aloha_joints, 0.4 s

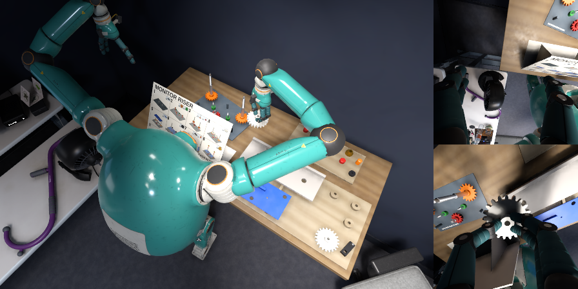R joints 110 74 -74 113 -69 93 6, 415 -201 1077, 0 1 -100, -54 -84 -1, 13, tips 0 -15 144, 12 15 146, -12 15 146. L joints 149 104 -102 104 -61 115 -58, 332 410 1216, -1 0 -100, 0 -100 0, 126, tips 0 75 145, 12 -74 147, -12 -74 147. Torso joints 464. Base. Camera -222 -386 1876, 46 28 -84, 48 -88 -3
[2.596, 1.822, -1.775, 1.810, -1.063, 2.012, -1.013, 1.00, 0.000, 0.075, 0.145, 0.012, -0.074, 0.147, -0.012, -0.074, 0.147, 1.914, 1.296, -1.296, 1.965, -1.206, 1.624, 0.103, 0.10, 0.000, -0.015, 0.144, 0.012, 0.015, 0.146, -0.012, 0.015, 0.146, 0.464, 0.000, 0.000, 0.000]

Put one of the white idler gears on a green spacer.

[2.594, 1.822, -1.776, 1.810, -1.063, 2.010, -1.014, 1.00, 0.000, 0.075, 0.145, 0.012, -0.074, 0.147, -0.012, -0.074, 0.147, 1.990, 0.975, -1.333, 1.706, -1.228, 1.627, 0.164, 0.00, 0.000, -0.001, 0.138, 0.012, 0.003, 0.142, -0.012, 0.004, 0.142, 0.465, 0.000, 0.000, 0.000]
